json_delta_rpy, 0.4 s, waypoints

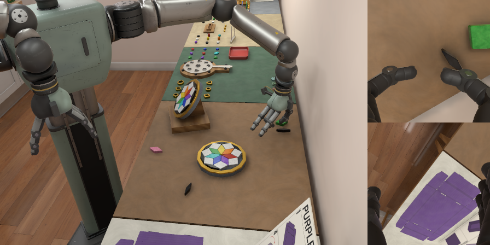R 398 -103 328, 0 0 -100, 0 100 0, 126, tips 0 -75 145, 23 74 147, 0 74 147, -23 74 147. L 391 654 46, -3 -7 -100, -3 100 -7, 28, tips 0 24 129, 23 -102 129, 0 -22 131, -23 -103 129. Base. Camera 1191 -153 851, -73 37 -57, 50 86 -8

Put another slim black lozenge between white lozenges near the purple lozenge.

{"right": {"position": {"x": 0.3, "y": 0.0, "z": -0.1}}, "left": {"position": {"x": 3.1, "y": 36.2, "z": -15.7}, "rotation": {"roll": 0.1, "pitch": -2.3, "yaw": 6.9}, "thumb": {"thumb_x": 0.0, "thumb_y": 0.3, "thumb_z": 0.1}, "index": {"index_x": 0.0, "index_y": -0.4, "index_z": 0.1}, "middle": {"middle_x": 0.0, "middle_y": -0.1, "middle_z": -0.1}, "ring": {"ring_x": 0.0, "ring_y": 0.4, "ring_z": 0.3}}, "base": {"forward": -0.1, "left": 0.0, "turn_left": 0.0}}
